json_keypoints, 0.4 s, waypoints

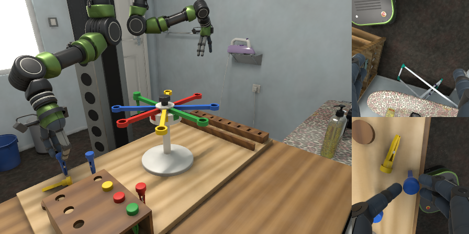R 134 -550 99, -3 1 -100, -96 27 3, 25, tips 0 -21 145, 12 21 147, -12 21 146. L 329 382 260, 0 0 -100, 17 99 0, 126, tips 0 75 145, 12 -74 147, -12 -74 147. Base. Camera 655 -944 449, -34 85 -41, 93 36 -3
{"right": {"points": [137.2, -551.5, 218.7, 155.2, -556.4, 98.1, 112.1, -544.5, 99.5], "thumb": [0.0, -21.2, 145.3], "index": [11.5, 20.5, 146.8], "middle": [-11.5, 20.8, 146.5]}, "left": {"points": [328.9, 382.0, 380.1, 341.5, 453.8, 260.0, 317.0, 309.7, 260.2], "thumb": [0.0, 75.2, 145.4], "index": [11.5, -74.1, 146.5], "middle": [-11.5, -74.1, 146.5]}, "base": [0.0, 0.0, 0.000]}

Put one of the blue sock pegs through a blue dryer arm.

{"right": {"points": [137.2, -551.5, 218.7, 144.1, -553.2, 98.4, 123.3, -547.4, 99.1], "thumb": [0.0, -8.1, 140.8], "index": [11.5, 9.9, 143.2], "middle": [-11.5, 10.2, 143.8]}, "base": [0.1, -0.2, 0.000]}
